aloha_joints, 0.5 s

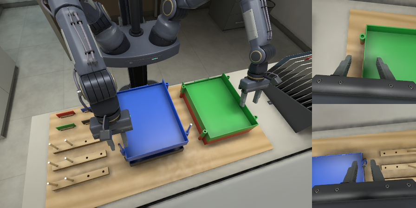R joints -6 45 -3 65 -23 53 12, 672 -205 226, 35 0 -94, 0 -100 0, 30. L joints 19 39 -3 84 -14 27 -14, 600 392 126, 42 0 -91, 0 -100 0, 60. Torso joints 587. Base. Camera 861 -148 749, -50 17 -85, 28 96 3
[0.330, 0.673, -0.048, 1.469, -0.249, 0.476, -0.244, 0.54, -0.109, 0.789, -0.051, 1.129, -0.403, 0.916, 0.210, 0.28, 0.587, 0.000, 0.000, 0.000]

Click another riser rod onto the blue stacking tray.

[0.330, 0.673, -0.048, 1.469, -0.249, 0.476, -0.244, 0.54, -0.055, 0.648, -0.066, 1.229, -0.388, 0.930, 0.182, 0.28, 0.587, 0.000, 0.000, 0.000]
